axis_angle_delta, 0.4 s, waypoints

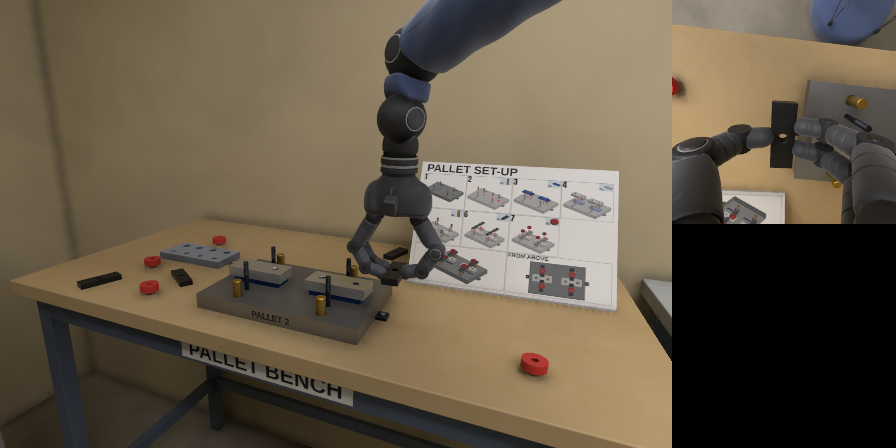R 482 -578 968, 0 0 -100, 25 97 0, 22, tips 0 -24 157, 15 20 159, -15 20 159. Base. Camera -187 -543 1239, 96 10 -26, 10 -99 1

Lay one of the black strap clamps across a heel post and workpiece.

position: 2.3 10.3 0.6; rotation: 0.01 0.01 -1.00 1.8; gripper: 0.7; thumb: 0.0 1.3 -0.6; index: 0.0 -1.2 -0.5; middle: 0.0 -1.1 -0.5
base: 0.0 0.0 0.0
